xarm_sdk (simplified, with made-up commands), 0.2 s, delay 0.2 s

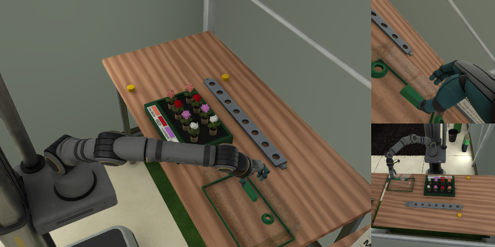R 556 -346 188, 6 0 -100, 100 0 6, 46, tips 12 10 105, 18 69 105, 3 68 105. Base. Camera 73 -873 1116, 31 64 -70, 90 -44 -1
arm.set_servo_cartesian([556.2, -345.6, 187.6, 176.8, -0.2, 89.7])
arm.set_gripper_position(488)
arm.move_thumb(12.1, 9.6, 104.6)
arm.move_index(18.1, 68.5, 105.1)
arm.move_middle(3.0, 68.4, 105.2)
base.move(0.0, 0.0, 0.0)

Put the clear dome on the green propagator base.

arm.set_servo_cartesian([555.1, -351.5, 178.2, 177.1, 0.0, 90.0])
arm.set_gripper_position(483)
arm.move_thumb(12.2, 9.6, 104.6)
arm.move_index(18.1, 68.7, 105.1)
